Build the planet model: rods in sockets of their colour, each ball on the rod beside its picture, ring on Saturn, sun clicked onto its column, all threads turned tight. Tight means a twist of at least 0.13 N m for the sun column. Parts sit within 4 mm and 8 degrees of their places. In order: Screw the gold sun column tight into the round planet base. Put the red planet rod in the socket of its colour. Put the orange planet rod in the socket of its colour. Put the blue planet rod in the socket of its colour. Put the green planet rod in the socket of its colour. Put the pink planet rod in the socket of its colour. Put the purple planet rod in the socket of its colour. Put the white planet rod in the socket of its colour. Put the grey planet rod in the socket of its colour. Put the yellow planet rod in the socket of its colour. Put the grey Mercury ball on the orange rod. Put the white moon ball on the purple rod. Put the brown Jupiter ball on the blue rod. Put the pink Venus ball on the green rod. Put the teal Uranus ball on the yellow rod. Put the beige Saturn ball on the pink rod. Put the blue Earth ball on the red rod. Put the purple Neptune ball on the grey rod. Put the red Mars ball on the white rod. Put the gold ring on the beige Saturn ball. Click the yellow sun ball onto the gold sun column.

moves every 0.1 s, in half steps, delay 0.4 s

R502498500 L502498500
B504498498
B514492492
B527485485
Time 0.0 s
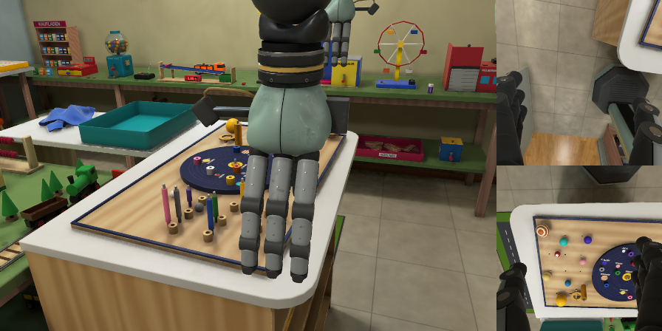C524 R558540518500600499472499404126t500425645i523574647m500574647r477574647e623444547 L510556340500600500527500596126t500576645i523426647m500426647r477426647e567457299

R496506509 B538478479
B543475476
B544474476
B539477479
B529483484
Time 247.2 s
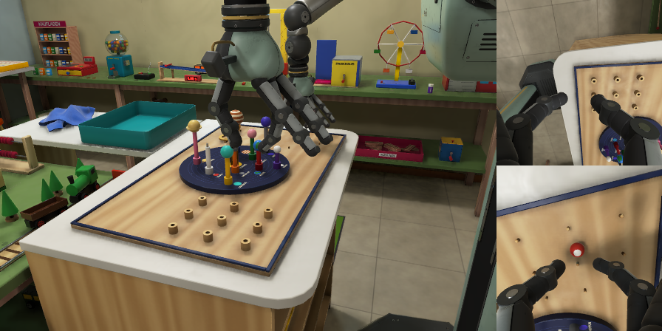C524 R538595548503600497585496448033t500474645i523603629m500524646r477601631e589487585 L500547379500600500414500550027t500523645i523397629m500478646r477397629e542465320

hold
R502512500
R502528500
R502532500
R502528500
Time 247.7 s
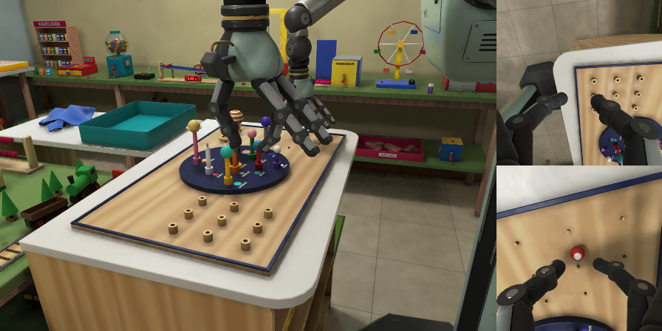C524 R538596548503600497585496448033t500474645i523603629m500524646r477601631e589488585 L500547379500600500414500550027t500523645i523397629m500478646r477397629e542465320

R502518500
R502510498
hold
hold
hold
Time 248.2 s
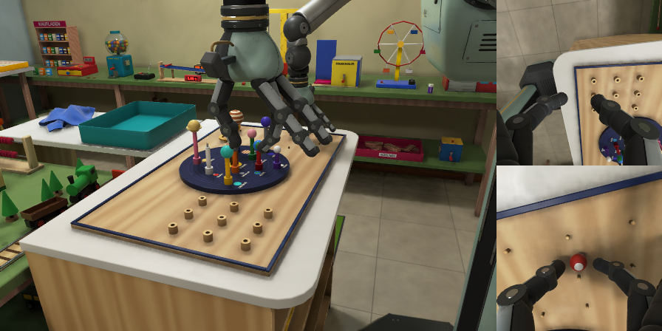C524 R538603548503600497585496448033t500474645i523603629m500524646r477601631e587491585 L500547379500600500414500550027t500523645i523397629m500478646r477397629e542465320

Rt500504500m500497500r500502498
Rt500505500m500495500
R502498500t500505500
Rt500505500m500495500
Rt500505500m500495500
Rt500505500m500495500
Rt500501500m500499500
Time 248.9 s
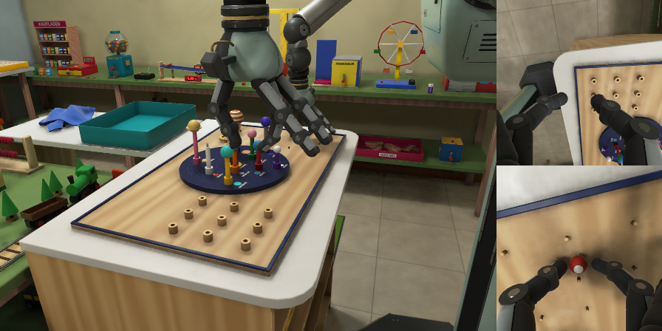C524 R538604548503600497585496448027t500477645i523603629m500521646r477601631e587492585 L500547379500600500414500550027t500523645i523397629m500478646r477397629e542465320

Rt500504498i500498502m500493497r500501499
Rt500508497i500494505m500487495r500498502
Rt500511496m500484494r500495504
R502484500t500510496i500494505m500485494r500493505
R500458498500498500500t500511496i500494505m500485494r500493505
R492432488500494500500i500494505m500485494r500493505
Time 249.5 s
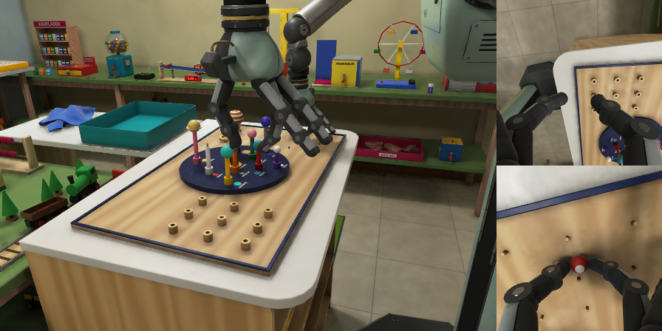C524 R538604548503600497585496448020t500481645i523603629m500518647r477600631e587491585 L500547379500600500414500550027t500523645i523397629m500478646r477397629e542465320

R481414475500490500500i500493505r500493504
R468412460500488500500i500494504r500493504e461454480
R452420447500486500500
R444434437500482498500i500496502r500494503
R437446431500482498500i500496502r500494503
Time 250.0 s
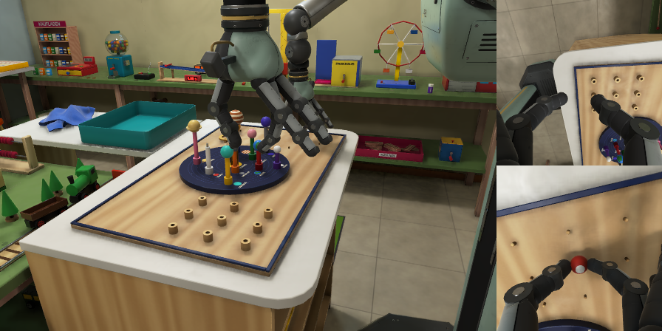C524 R537598548503600497586496449017t500482644i523595636m500516646r477593637e589488585 L500547379500600500414500550027t500523645i523397629m500478646r477397629e542465320

R434458427500482500500e417454439
R432466424500480500500i500495502r500495502e417452431
R432470424500480500500e421470428
R431476422500480502500i500495502e428482427
R431482422500480502500i500496502
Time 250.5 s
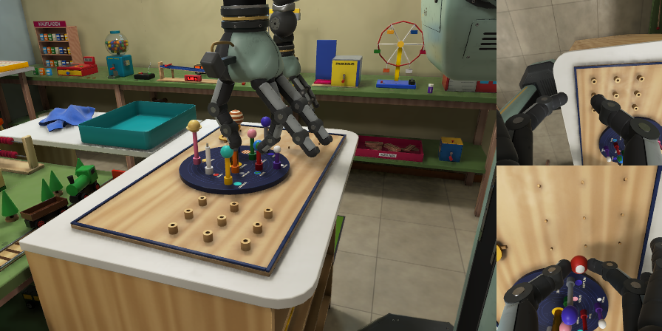C524 R523576532504600498593496463017t500482644i523586641m500516646r477582643e574478577 L500547379500600500414500550027t500523645i523397629m500478646r477397629e542465320

R428484423500480500500
R428486423500482500500
R429486421500482502500
R431490422500480502500
R431496422500480502500
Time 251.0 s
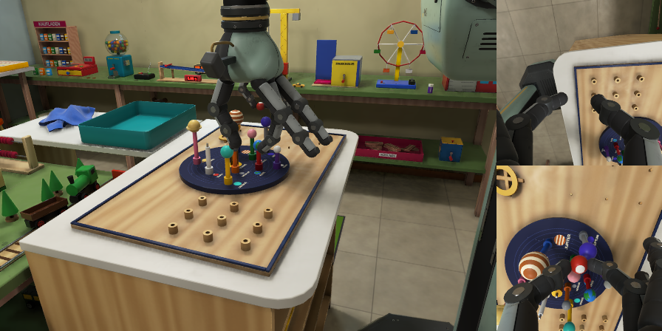C524 R504568511504600499598496481017t500482644i523580644m500516646r477578645e553469557 L500547378500600500414500550027t500523645i523397629m500478646r477397629e542465320

R432504426500480502500
R437510431500482502500
R450518446500486502500
R470526469500490502500
R488526487
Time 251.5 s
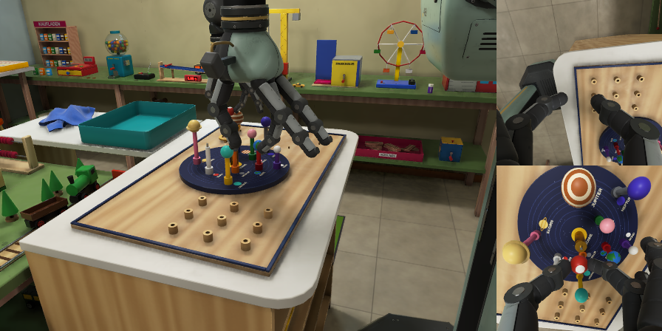C524 R484566489505600499600495499017t500482644i523578645m500516646r477578645e538470531 L500547378500600500414500550027t500523645i523397629m500478646r477397629e542465320

R498518498
R502508502
R504504501
R504502501
hold
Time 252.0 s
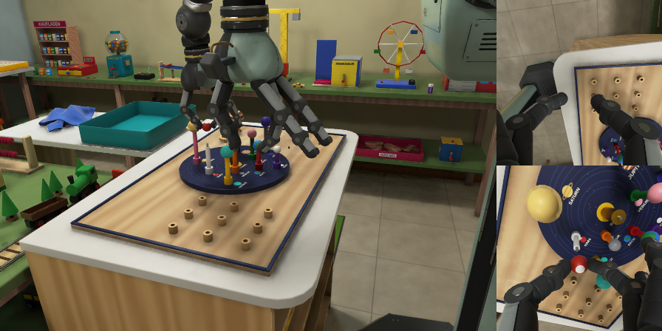C524 R472571477504600500599496511017t500482644i523578645m500516646r477578645e532476512 L500547378500600500414500550027t500523645i523397629m500478646r477397629e542465320

hold
hold
hold
hold
hold
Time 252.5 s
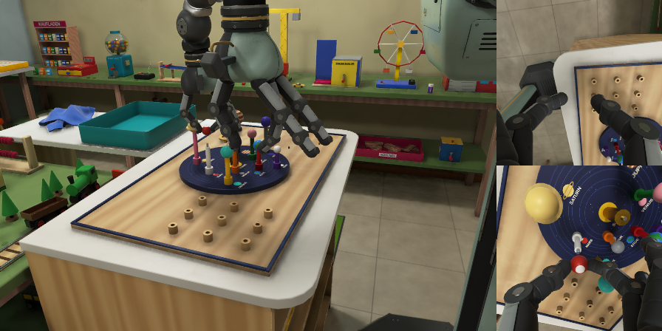C524 R472573476504600500599496511017t500482644i523578645m500516646r477578645e532477512 L500547378500600500414500550027t500523645i523397629m500478646r477397629e542465320

R505498503
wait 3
R502512500t500515494i500501500m500477490r500501500
R502524498t500518492m500473487
R502524500i500499500
R502516502t500518492i500499500m500473487r500499500
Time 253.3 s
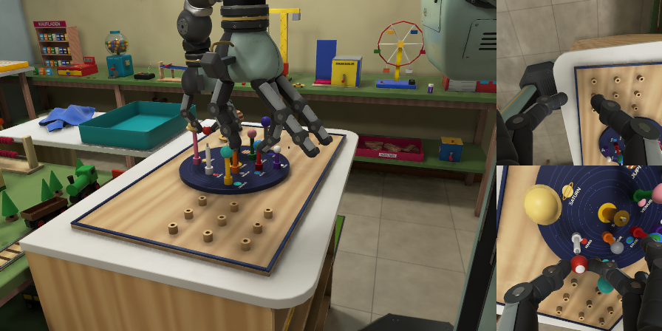C524 R472573477504600500599496511017t500482644i523578645m500516646r477578645e532477512 L500547378500600500414500550027t500523645i523397629m500478646r477397629e542465320

R504510501
R504508501
R504506501
R502504502
hold
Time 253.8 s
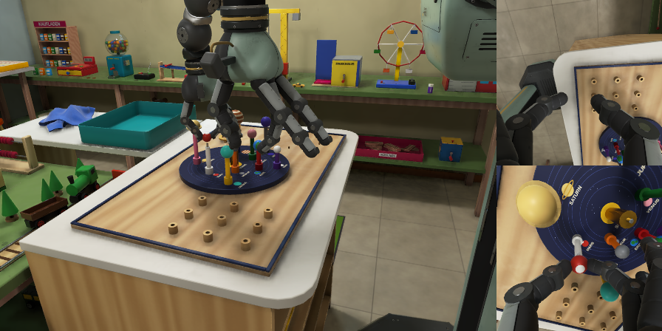C524 R472578477504600500599496511015t500483644i523578645m500516646r477579645e531480511 L500547378500600500414500550027t500523645i523397629m500478646r477397629e542465320

hold
hold
R504506501t500526487i500501500m500462477r500501500
R504510501t500530483m500456470
R505512503t500531483m500456469
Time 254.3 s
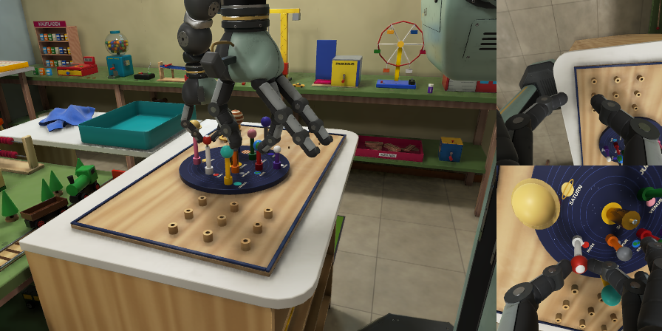C524 R472580476504600500599496511015t500483644i523578645m500516646r477577645e531481511 L500547378500600500414500550027t500523645i523397629m500478646r477397629e542465320

R505514503i500499500m500455469
R505516503r500499500
R505516503
hold
hold
